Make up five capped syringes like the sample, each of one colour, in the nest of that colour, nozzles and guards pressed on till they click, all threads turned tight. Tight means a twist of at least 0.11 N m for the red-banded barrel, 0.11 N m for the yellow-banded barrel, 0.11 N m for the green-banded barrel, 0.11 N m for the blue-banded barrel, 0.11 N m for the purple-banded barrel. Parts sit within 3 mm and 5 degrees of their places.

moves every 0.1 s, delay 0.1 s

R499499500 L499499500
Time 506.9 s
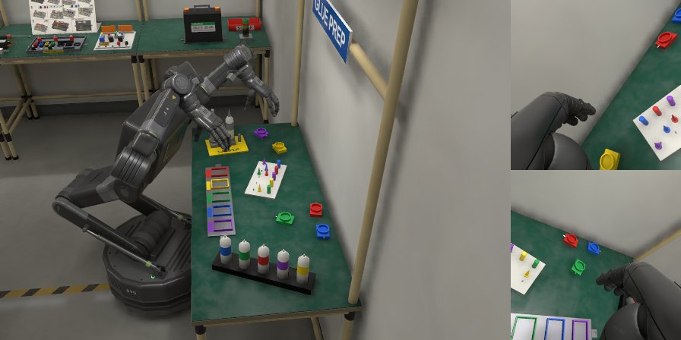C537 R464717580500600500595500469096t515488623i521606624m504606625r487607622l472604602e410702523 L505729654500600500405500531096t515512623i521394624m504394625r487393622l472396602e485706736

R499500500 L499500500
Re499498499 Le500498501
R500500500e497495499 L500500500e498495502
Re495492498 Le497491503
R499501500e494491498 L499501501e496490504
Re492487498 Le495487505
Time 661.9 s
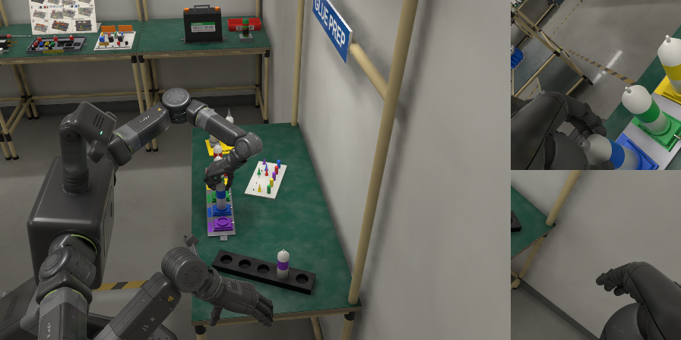C537 R492719407500600500598500520096t515488623i521606624m504606625r487607622l472604602e415703355 L470756568498600499597501476028t516476624i525434625m506433625r490457556l478458550e433695602

Lt500502500i500498500m500498500
Lt500505500i500493500m500493500r500501501l500501501
Lt499506500i499492500m500492500r500501502l501503503
Lt499504500m500494500r500502506l500501504
Lr500501504l500500505
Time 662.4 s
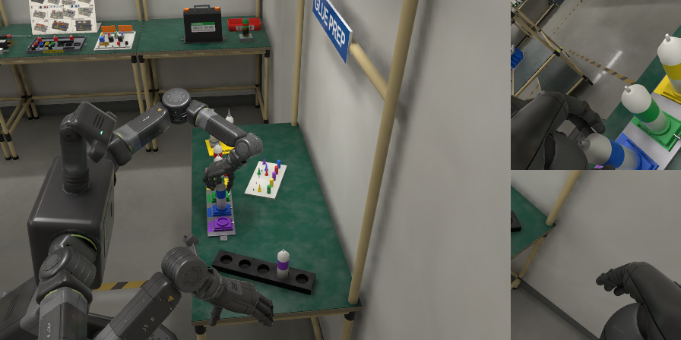C537 R492719407500600500598500520096t515488623i521606624m504606625r487607622l472604602e415703355 L470757568498600499597501476040t515482624i524427625m506426625r490458557l478459552e434695602

Li500498500r500501507l500501505
hold
L499499501500498499500r500501503l501501503
L499499500500486499500r500500502e496498503
L498499500500472500500
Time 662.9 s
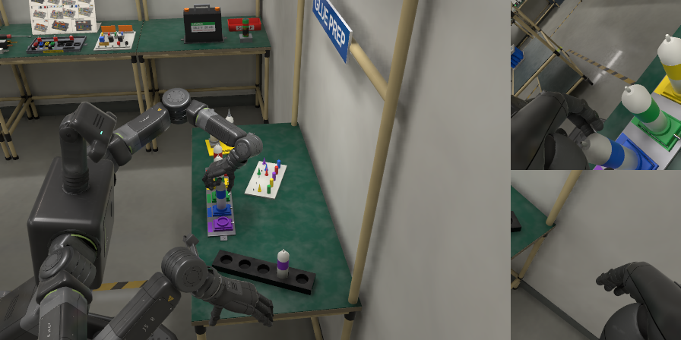C537 R492719407500600500598500520096t515488623i521606624m504606625r487607622l472604602e415703355 L470756568499600499598501478045t515484624i524423625m506423625r490460565l479461559e433695602

L498499501500458500500
L498500501499449500500e480505518
L498500501499445500500
L499499500500443500500e469504523
L499499500500443500500
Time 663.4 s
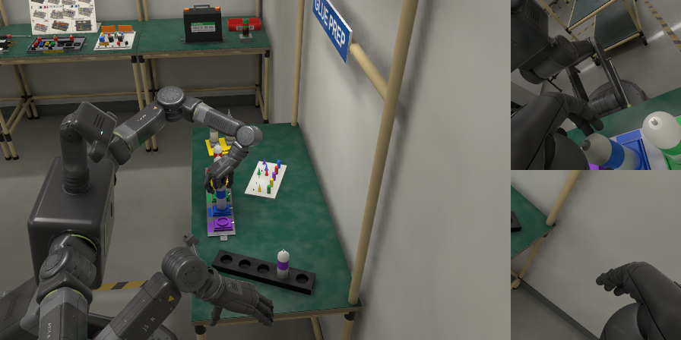C537 R492719407500600500598500520096t515488623i521606624m504606625r487607622l472604602e415704355 L469757568500600499584501553045t515484624i524423625m506423625r490460566l479461559e423697611

L499498500500443500500e457504525
L499499500500443499500
L499499499500442499500
L499499499499443499500e450510519
L499499499499444500500
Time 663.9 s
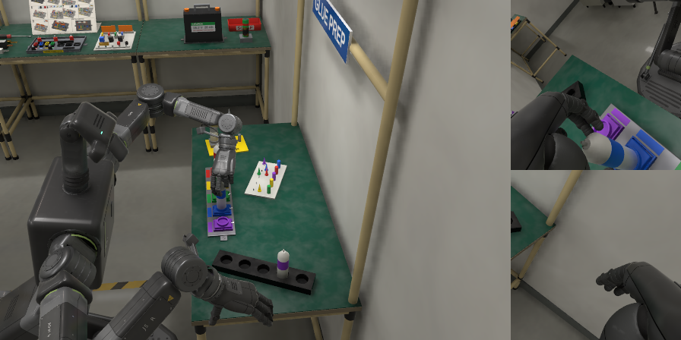C537 R492719407500600500598500520096t515488623i521606624m504606625r487607622l472604602e415703355 L470757568501600500502500600045t515484624i524423625m506423625r490460566l479461559e400701622

L499498499500448499500
L499500499500451500500
L500498499500454499500
L500499500499456500500
L500499500500456500500
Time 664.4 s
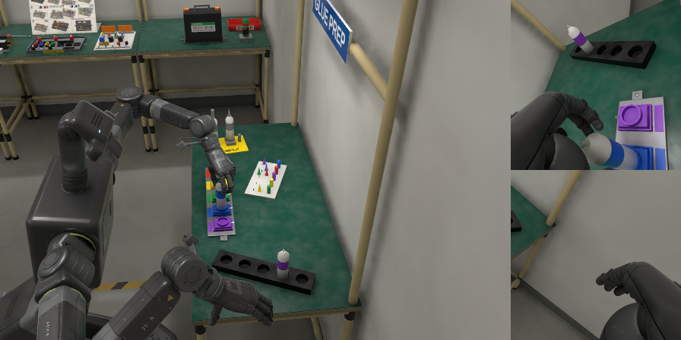C537 R492719407500600500598500520096t515488623i521606624m504606625r487607622l472604602e415703355 L470757568501600501431500572045t515484624i524423625m506423625r490460566l479461559e387704625

L501499500500455500500
L501499500500454500500e512498500
L501499500500453500500
L501499500500450500500
L501498500500448499500
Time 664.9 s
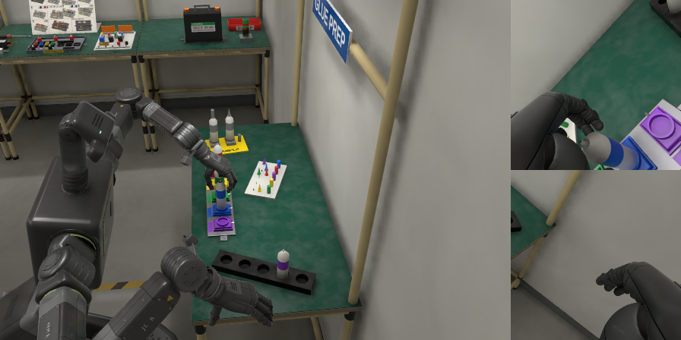C537 R492719407500600500598500520096t515488623i521606624m504606625r487607622l472604602e415704355 L470757568500600501400500503045t515484624i524423625m506423625r490460566l479461559e389704624

L501499501500446500500
L501500501501444500500e561478475
L501499501501443501500
L499500501501444501500e553484470
Re498499500 L499499501500452501500e539483472
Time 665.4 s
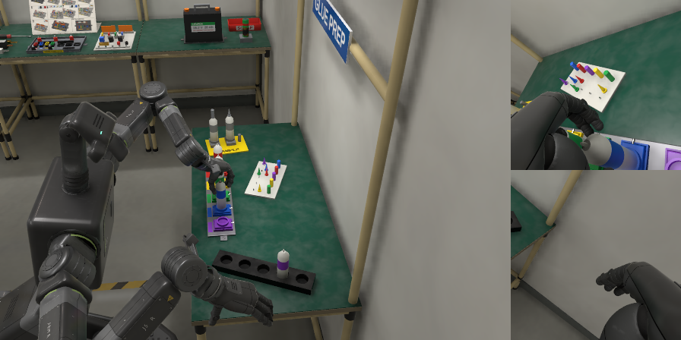C537 R492719407500600500598500520096t515488623i521606624m504606625r487607622l472604602e415703355 L470756568500600501437501422045t515484624i524423625m506423625r490460566l479461559e414695615

L498499501501463501500e526480477
L498499501500480501500
L499499501500492500500
hold
hold
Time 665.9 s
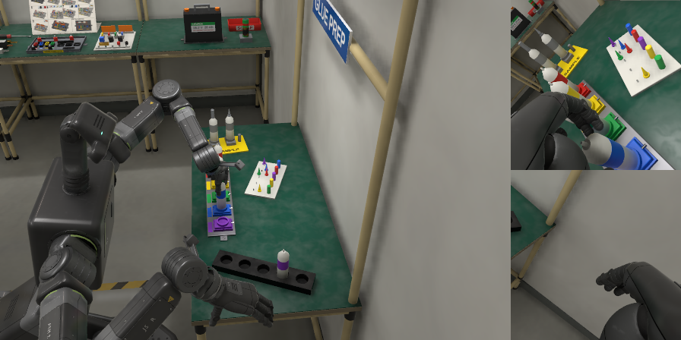C537 R492719407500600500598500520096t515488623i521606624m504606625r487607622l472604602e415703355 L470756568499600501485501401045t515484624i524423625m506423625r490460566l479461559e426689606

hold
hold
Lt500496500i500503501m500504500
Lt500490500i500509501m500510500
Lt500497500i500501500m500502500
Lt502481496i499509498m500509497r500500498l500500499
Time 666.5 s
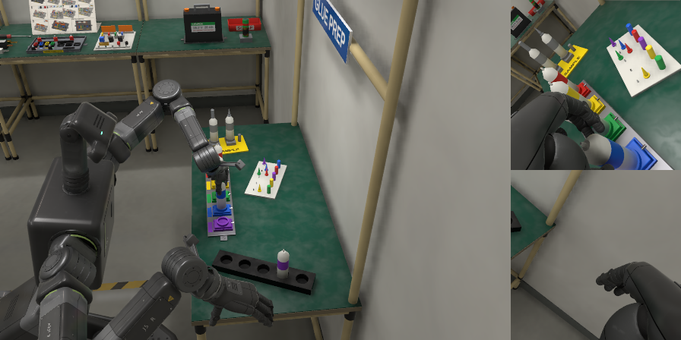C537 R492719407500600500598500520096t515488623i521606624m504606625r487607622l472604602e415703355 L470756568499600501485501401033t515477624i524429626m506430626r490460566l479461559e426689606

Lt504463485i498519494m500518492r500500497l500500497
Lt507449472i497528490m499527488l501500497
L499499500500504500500i497526490m499527487r500500497e498496500
L499500500500516500500t506452472i496527490m500528487r500500497l501499498
L499500501500530500500t506454474i496525491m502527488l500500498
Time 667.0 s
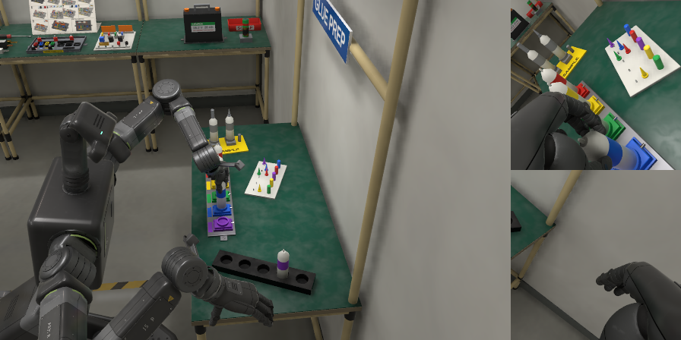C537 R492719407500600500598500520096t515488623i521606624m504606625r487607622l472604602e415703355 L470757568499600501476501403023t517470623i523432625m502432624r490460562l479461556e425688607

L498501501500543500500t503460479i498522492m503522490r500500497l500500498
L498501501500551500500t500466485i500518494m506517493l500500498e456512528
L499501501500554500500t496473490i499514496m505513495r500500497l500499498
L499501500500555500500t494480494i498509498m503510497l500499498
L499501500499554500500t493486496i498506499m502507498r500499498l500499498
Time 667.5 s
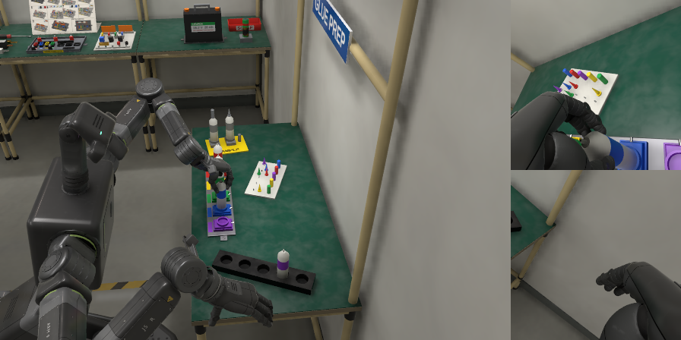C537 R492719407500600500598500520096t515488623i521606624m504606625r487607622l472604602e415703355 L470757568499600502412500452025t517473624i524433625m505432625r491460558l479460553e404696620

L499501501499552500500t494491497i499502499m502505498e448525516
L499501501499549499500t497493498i499500500m501504499r499499499l500499499
L499501501499547499500t499491498i499501500r499499499
L500501501499545500500t501482495i499506499m500509497r499498500l500500501
L500500501499545500500t504469489i498513496m499516494r500499501
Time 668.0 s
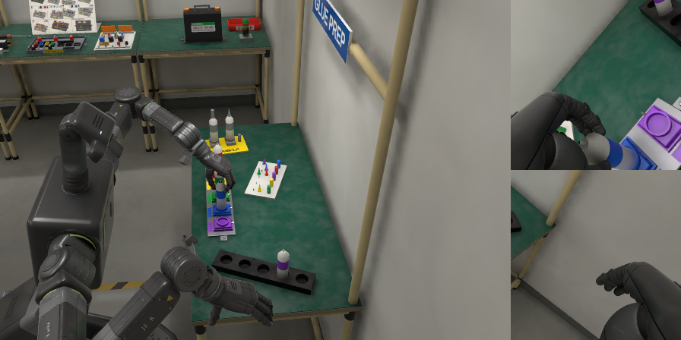C537 R492719407500600500598500520096t515488623i521606624m504606625r487607622l472604602e415703355 L469757568501600501404500527027t513474624i524432625m506431625r490458557l478459551e387704625

L500500501499544500500t505461483i498517494m499520492r500499500
L500501501499544500500t505462483m499519492l500499499
L500500500500546500500t505463484m499520492
L499501500500550500500t505466486i498515495m499519493r500500499
L499501500500552500500t504469488i498513496m500516494
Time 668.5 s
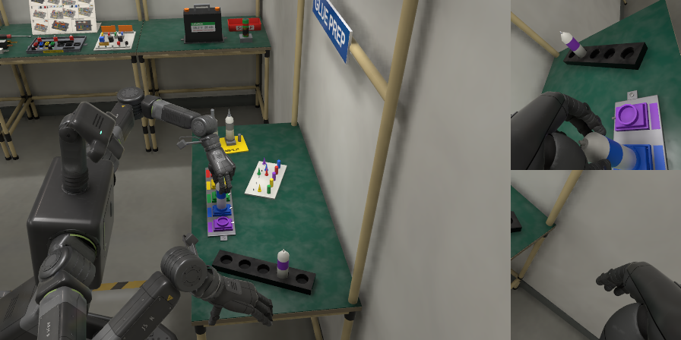C537 R492719407500600500598500520096t515488623i521606624m504606625r487607622l472604602e415703355 L469757568501600500449500586025t513473624i524434625m505432625r490457557l478458551e389705624

L500501500500555501500t503475492i498510498m501513496
L500501500500555501500t502481494i499507498m501510497r500499499
L499501500500556501500t501485496i499505499m500508498
L499501500500556501500t500489497i499504499m500506498
L499501500500556501500t501488497m500507498e544495477
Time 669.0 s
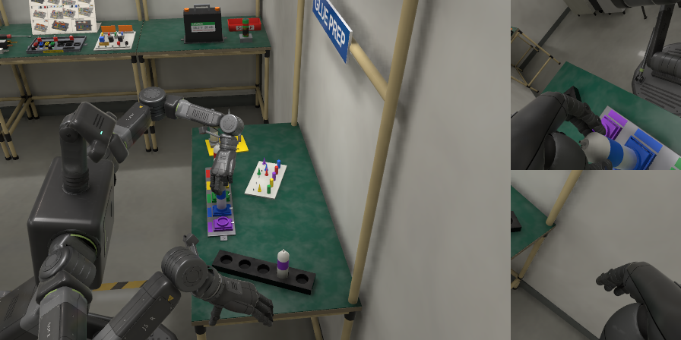C537 R492719407500600500598500520096t515488623i521606624m504606625r487607622l472604602e415703355 L469757568501600499539501592026t514474624i524433625m506432625r490457556l478458551e409702619

L499501500501555501500t502481495i499507498m500510497e540489475
L499501501501555500500t503472491i498511497m500514495r500500501
L499501501501555500500t503465486i498515495m499517493e531495477
L499501500501555501500e525490478
L499500500501555501500t502467487r500500499e521486479
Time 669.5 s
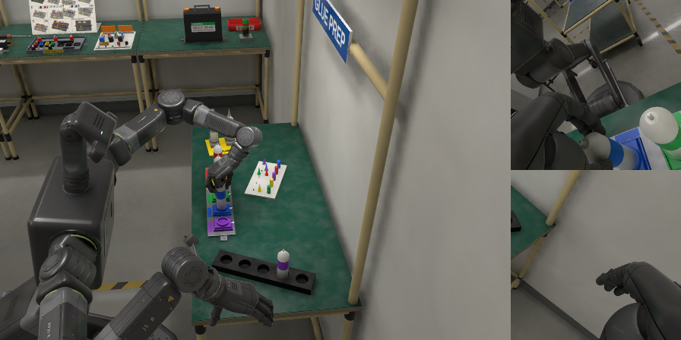C537 R492719407500600500598500520096t515488623i521606624m504606625r487607622l472604602e415703355 L470757568500600498599501514025t516473624i523433625m506433625r490457556l478458551e430698606

L499500501501544500500t501468488i498514496m500516494
L499500501501530500500t499470489m500514495e508494491
L499500501501516500500t496473491i499512497m501512496
Lt494477493i499511498m501509497
Lt493481494i500509498m501508497
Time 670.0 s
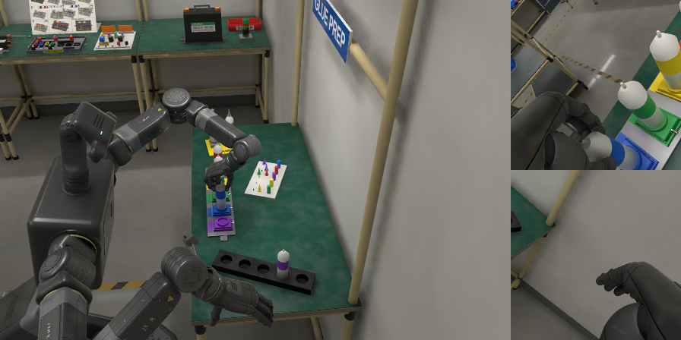C537 R492719407500600500598500520096t515488623i521606624m504606625r487607622l472604602e415703355 L470757568499600499595501468025t520473624i523432625m506434625r490457556l478458551e434695602

Lt492484496i500507498m501506498
Lt491488496i500506498m501505498
Lt494492498i499503499m501503499
L499499501t499498500i499500500m500501500
Lt501500500i500499500m500499500
Lt500501500i500499500m500499500
L499499501t500501499i500498500m500498499
Lt499502500i500497500m500498500
L499495501t498507500i500493500m500492500r500502502l501501502
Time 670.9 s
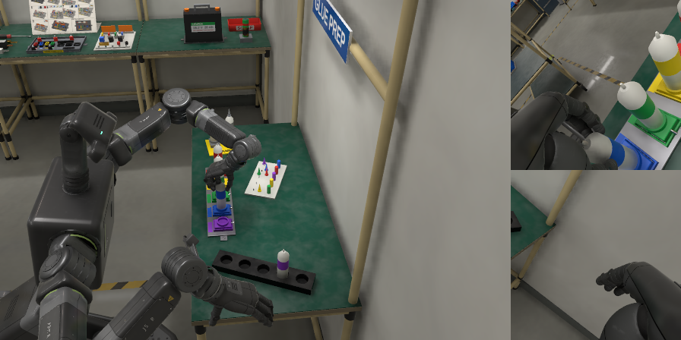C537 R492719407500600500598500520096t515488623i521606624m504606625r487607622l472604602e415703355 L470757568499600499595501468031t520477624i523430625m506431625r490457556l478458551e434695602

L499486501t496509500i500492500m500491500r500501504l500501503e499487497
L500474499500496500500r500502507l501502506e498478496
L503462495500488500500t497503500l500501503e498475492
L508458487500478500500r500500504e502477488
L515462476500469500500r500500502l500500502e508480482
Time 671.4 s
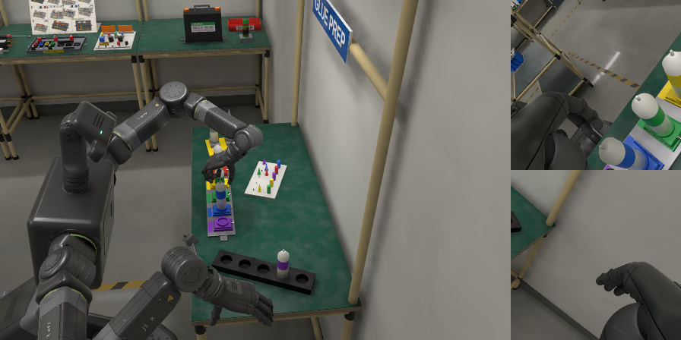C537 R492719407500600500598500520096t515488623i521606624m504606625r487607622l472604602e415703355 L471744566499600499598501482049t516485624i523421625m506422625r490459563l478460556e433686599

L522470466501464500500r500500502
L526476459501461500500
L528482456500460500500r500500502l500500501
L528487456499460499500r500501501l500500501
L528490455500460499500
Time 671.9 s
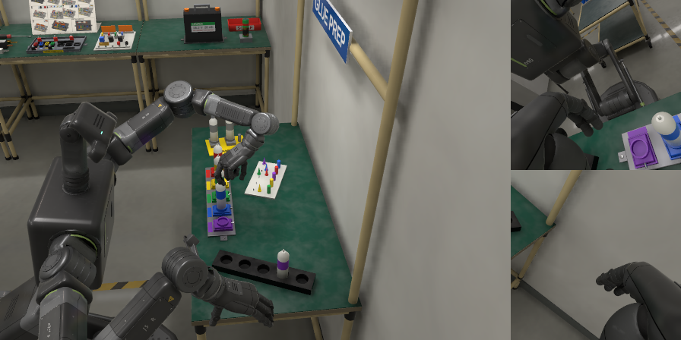C537 R492719407500600500598500520096t515488623i521606624m504606625r487607622l472604602e415703355 L484733546499600499589501546048t515485624i523421625m506422625r490459566l478460558e441682588

L528493454500460499500e513508487
L529496454500460499500l501501501e512515492
L529500455499459499500e512520494
L530501454500459499500e511519493
L529503455500460499500
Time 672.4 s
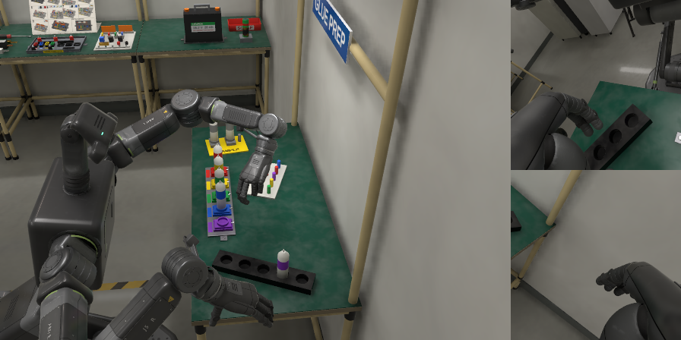C537 R492719407500600500598500520096t515488623i521606624m504606625r487607622l472604602e415703355 L498731526499600500545500589048t515485624i523421625m506422625r490460566l479461559e446687583

L529508454500460499500
L529510455500460498500
L528514456500460498500e504490483
L526518459500461498500e505486478
L523521463500464498500e505485474
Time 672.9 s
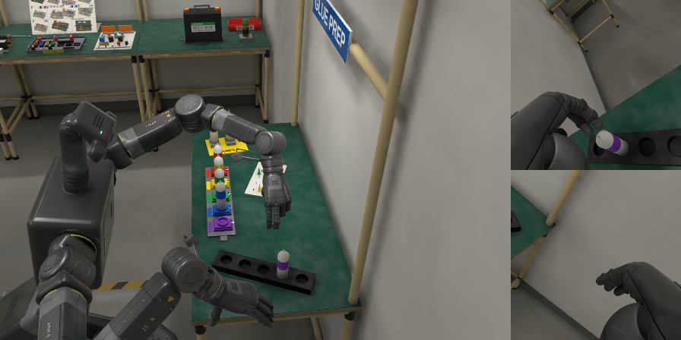C537 R492719407500600500598500520096t515488623i521606624m504606625r487607622l472604602e415703355 L514737501499600500472499596048t515485624i523421625m506422625r490460566l479461559e450686574

L519524471500468499500e504486473
L513523479499473499500e504489476
L507522489500480498500e502494485
L503517496500487498500e502500493
L501506499
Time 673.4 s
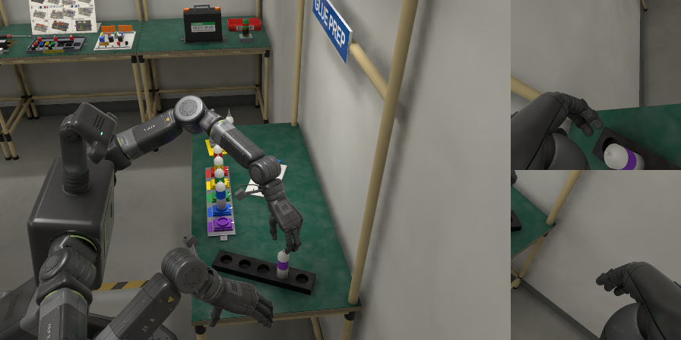C537 R492719407500600500598500520096t515488623i521606624m504606625r487607622l472604602e415703355 L520747491499600500436499577048t515485624i523421625m506422625r490460566l479461559e452682564

L498502501500498500500
hold
hold
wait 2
L499500501
hold
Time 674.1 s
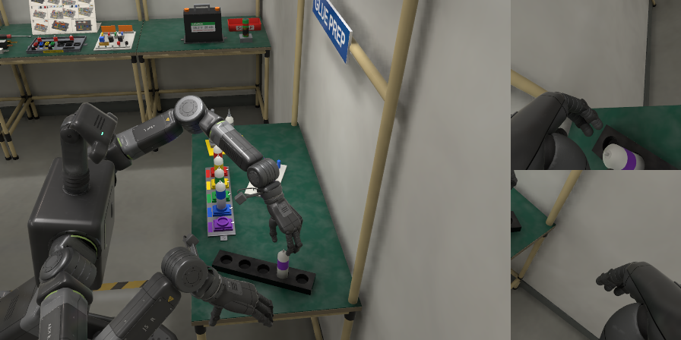C537 R492719407500600500598500520096t515488623i521606624m504606625r487607622l472604602e415703355 L520748491500600500434500575048t515485624i523421625m506422625r490460566l479461559e452681564

hold
hold
L500506502
Re500499500 L501514502e505514502
L501520502e505517503
L500521502500499500500e505515501
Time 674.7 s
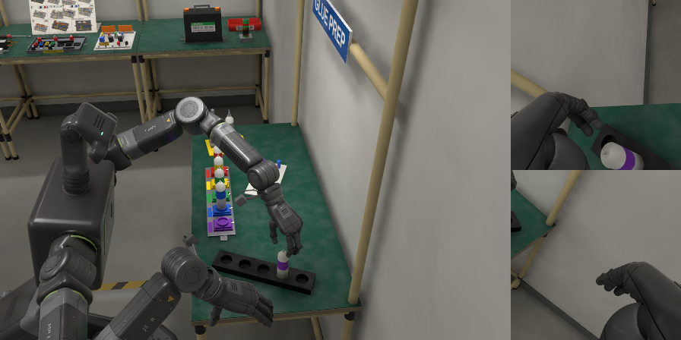C537 R492719407500600500598500520096t515488623i521606624m504606625r487607622l472604602e415703355 L521752491500600500434500575048t515485624i523421625m506422625r490460566l479461559e453685565

L500519501e503510499
L499516500
L499512500
L499509501
hold
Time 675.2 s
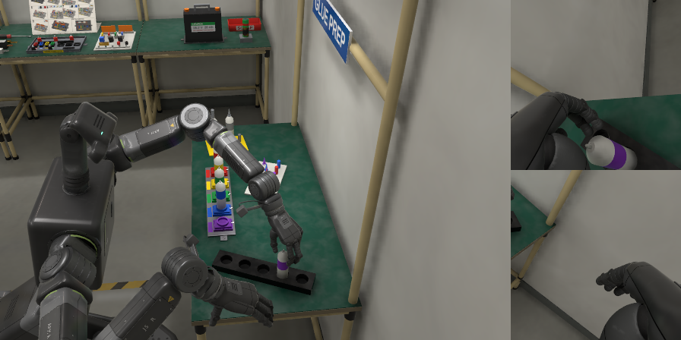C537 R492719407500600500598500520096t515488623i521606624m504606625r487607622l472604602e415703355 L521760491500600500433500574048t515485624i523421625m506422625r490460566l479461559e454689564

Le501505501
hold
hold
hold
L499499501t500495500i500505500m501504500
hold
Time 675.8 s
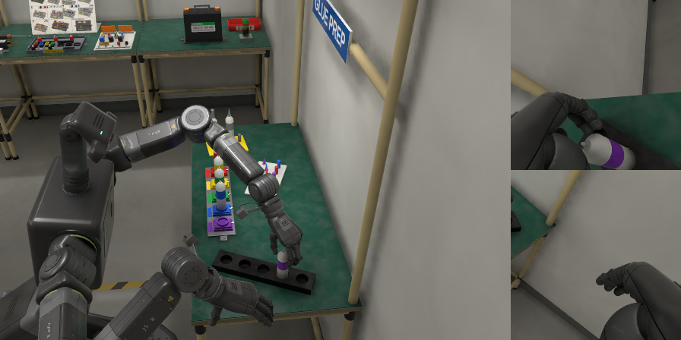C537 R492719407500600500598500520096t515488623i521606624m504606625r487607622l472604602e415703355 L521762491500600500433500574048t515485624i523421625m506422625r490460566l479461559e455691565

Lt500495500i500505500m500504501
Lt500496500i500505500m500504501
Lt499496500i500505500m500505500
Lt499496500i500505500m500506500
Lt500496500i500505500m500506500
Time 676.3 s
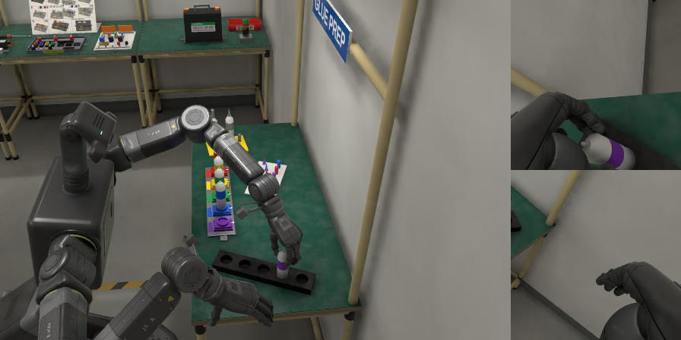C537 R492719407500600500598500520096t515488623i521606624m504606625r487607622l472604602e415703355 L521762491500600500433500574034t515478625i523429625m506428626r490460566l479461559e455691565

Lt500495500i500505500m500505500
Lt500500499i500505500m500500499
Lt500494499i500502500m500503499
Lt501485496i499504498m500507497r500499498l500500498
Lt502479495i499507498m500510497r500500497
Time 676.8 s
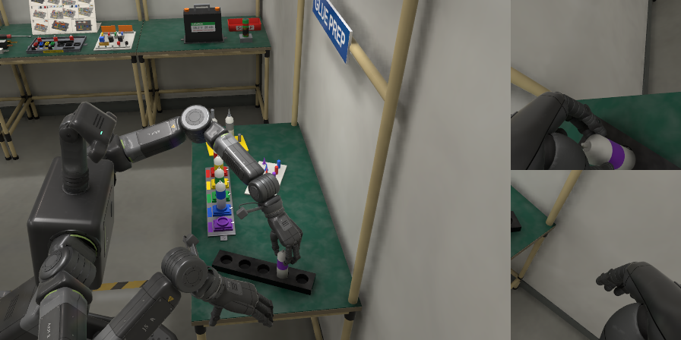C537 R492719407500600500598500520096t515488623i521606624m504606625r487607622l472604602e415703355 L521762491500600500433500574028t515477624i524434626m506432625r490460566l479461559e455691565

L499493501t502484496i499506498m499508497r500500497l501500497
L499483501i499507498r500500497
L495473505500494499500t501484496i499508498r500500497l501499497
L488470513500484499500m500509497r500500497
L480473522500474500500t501482495i499509498m500510497r500500497l500500498e475443499
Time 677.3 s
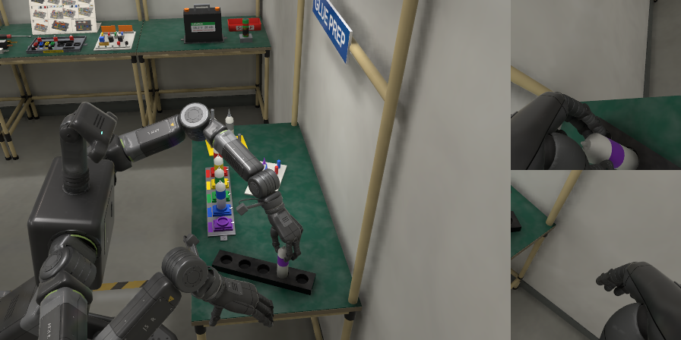C537 R492719407500600500598500520096t515488623i521606624m504606625r487607622l472604602e415703355 L521757492500600500431500573027t515475624i523434625m506433625r490460562l479461556e454687566

L473481530500468500500t501479494i499510497r500500497l500500498
L470487535500465501500t501478494m500511496l500500498e467445492
L468491537500463501500r500499498l500499498e472464503
L469493538499462500500e479482515
L468494539500461500500r499499499l500499499e485493522
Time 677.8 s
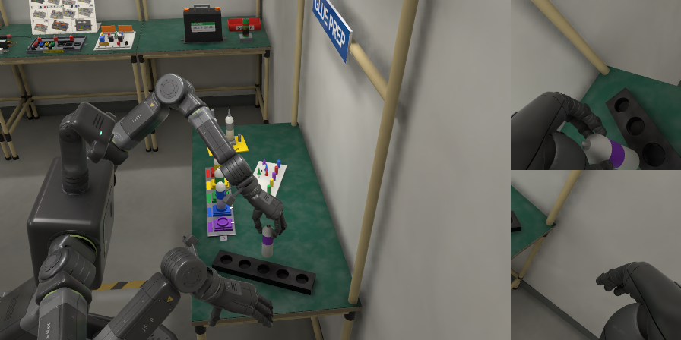C537 R492719407500600500598500520096t515488623i521606624m504606625r487607622l472604602e415703355 L508748506500600501404500528026t515475624i524434625m506433625r491460558l479460552e439661565

L467495540500460500500e491503526
L466495539500460500500e495510527
L466498539500460501500r500498499l500499499e498515527
L466499540500460501500e497511520
L466500540500460501500
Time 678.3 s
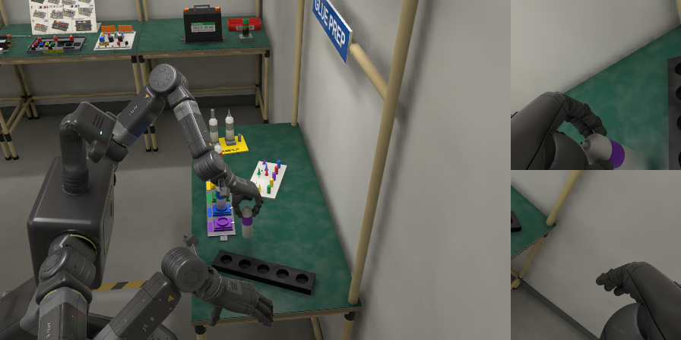C537 R492719407500600500598500520096t515488623i521606624m504606625r487607622l472604602e415703355 L491746527501600500410500456026t515475624i524434625m506433625r490458556l478458551e433663580

L467502539500461501500e497506512
L468504537500462501500e499510513
L472506532500467501500
L477508527501473501500
L484508519501479501500
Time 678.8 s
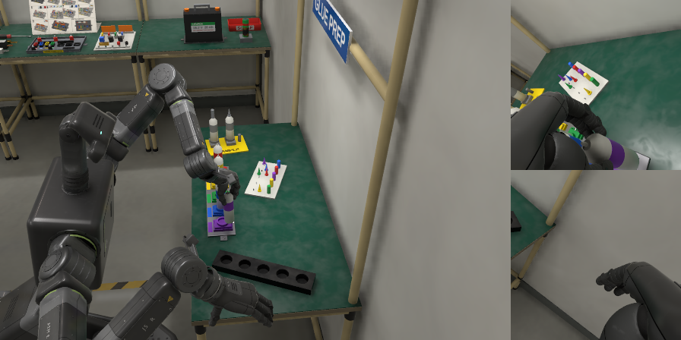C537 R492719407500600500598500520096t515488623i521606624m504606625r487607622l472604602e415703355 L476748545501600500452500413026t515475624i524434625m506433625r490457556l478458550e431665586

L489508512500485501500
L494505506
hold
L499499501500500501500
hold
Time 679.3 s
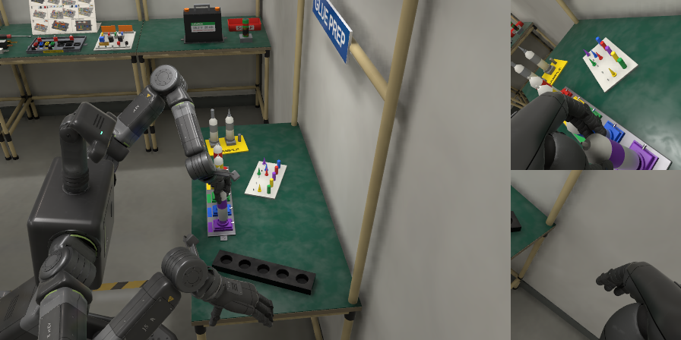C537 R492719407500600500598500520096t515488623i521606624m504606625r487607622l472604602e415703355 L472751549500600500467500406026t515475624i524434625m506433625r490457556l478458550e432667586

hold
L498506500
L498512500
L498513501t501480494m500510496
L499509501e505507501
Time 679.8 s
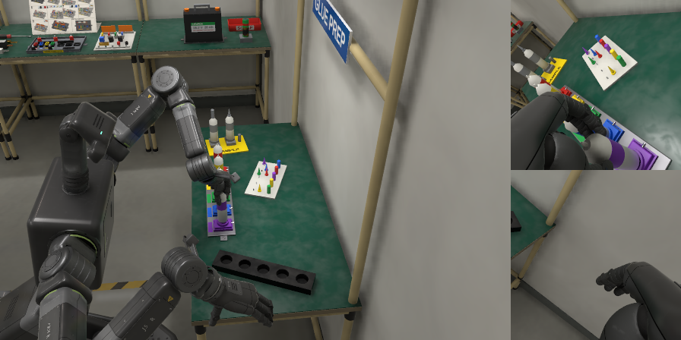C537 R492719407500600500598500520096t515488623i521606624m504606625r487607622l472604602e415703355 L472754549500600500467500406026t515475624i524434625m506433625r490457556l478458550e434668586

L498505501t501481495e504507501
L499501501500502500500e502506503
L499501501500513500500t502477493i498510497m499510496e496507512
L499501501500528500500m499511496e489511522
L498501501500543500500e479520538
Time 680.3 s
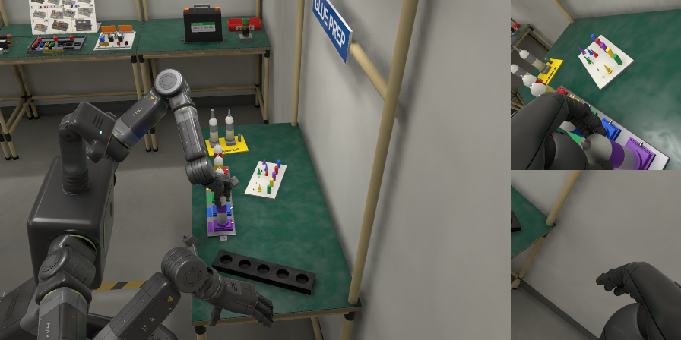C537 R492719407500600500598500520096t515488623i521606624m504606625r487607622l472604602e415703355 L472756549500600500457500410026t515475624i524435625m506433625r490457556l478458550e432672590

L498501501500553500500t502475492i499511496
L498501502500557500500t502474492i499512496m500512496e458533553
L498501502500557500500
L498501502500556500500t501472490i498513496m500513495
L499501502500553499500t501473491
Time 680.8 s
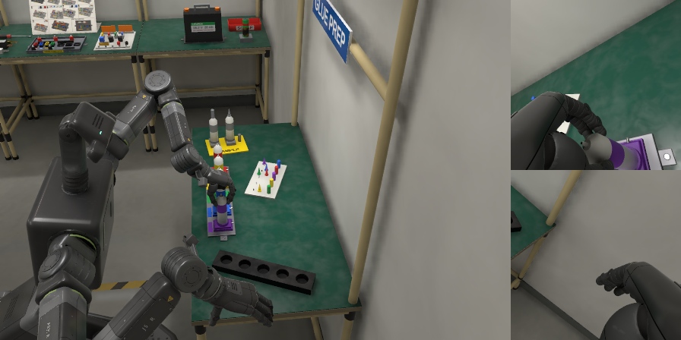C537 R492719407500600500598500520096t515488623i521606624m504606625r487607622l472604602e415703355 L472756549499600500405500467026t516475624i524434625m506433625r490457556l478458550e418683609

L499501501500548499500t501474492m500512496e462520523
L499501502499544500500
L499501501499541500500t500476492i498512497m499511496
L499501502499540500500t500478493i498511497e489518508
L500501502500539499500t500479494i498510497m500510497e499523505
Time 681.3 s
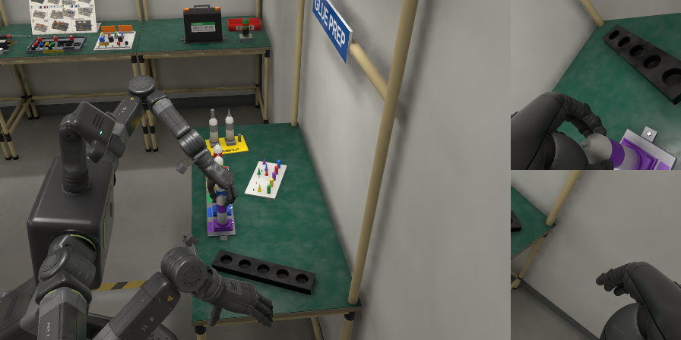C537 R492719407500600500598500520096t515488623i521606624m504606625r487607622l472604602e415703355 L472756549500600501411499545026t516475624i524434625m507433625r490457556l478458550e401692620

L500501502500539500500t500480494e506525504
Re501501499 L500501502500542500500m500509497e513525500
L500502501499545500500t500481495
L500502501499549500500t500479494m499510497
L500502501500554500500
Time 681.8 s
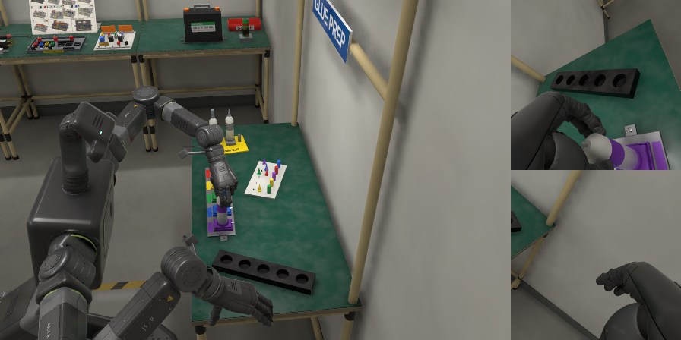C537 R492719407500600500598500520096t515488623i521606624m504606625r487607622l472604602e415703355 L472756549501600500469500595026t516475624i523434625m506433625r490457556l478458550e408703620

L500502501500557500500t500477493i499511497m500511496
L500502501500558501500i499512497
L500501501500559501500t500476493m500512496e545502472
L500501501500560500500e546497467
L500501501500559500500t500477493m500511496e541493466
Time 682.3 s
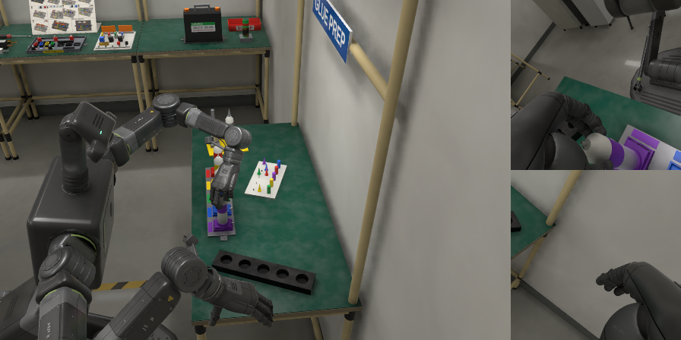C537 R492719407500600500598500520096t515488623i521606624m504606625r487607622l472604602e415703355 L472756549500600499560500580026t515474624i524434625m506433625r490457556l478458550e429705608

L500501501500559500500t500479494i498511497
L500501500501559500500t500480494i498510497m500510497e531490467
L500502500501559500500t500481495e525474466
L500501500501555500500m499509497e518466469
L500501501500543500500e510473478
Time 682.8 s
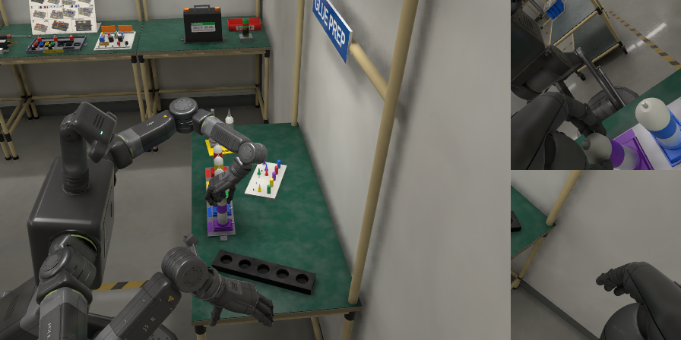C537 R492719407500600500598500520096t515488623i521606624m504606625r487607622l472604602e415703355 L472756549500600500600500493026t515475624i524434625m507433625r490457556l478458550e442695592

L499501501500528501500
L499501501500514500500
hold
Lt500479494m500510497
hold
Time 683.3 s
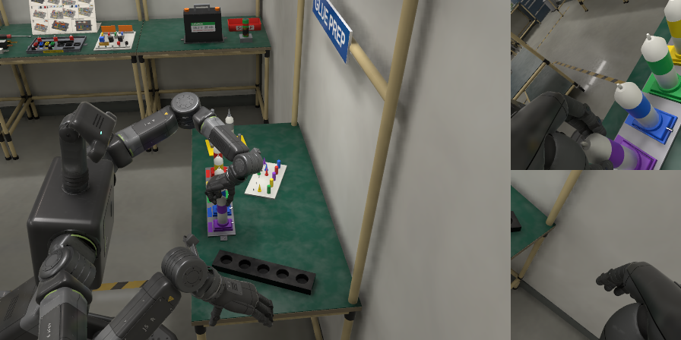C537 R492719407500600500598500520096t515488623i521606624m504606625r487607622l472604602e415703355 L472756549500600500592500460026t515475624i524434625m506433625r490457556l478458550e444692590

Lt500482495i499509497m500508497
Lt500493498i499504499m500504499
Lt500501500i500499500m499500500
Lt500501500i500499500m500499500
Lt500501500i500498500m500498500
Lt500502500i500498500m500498500
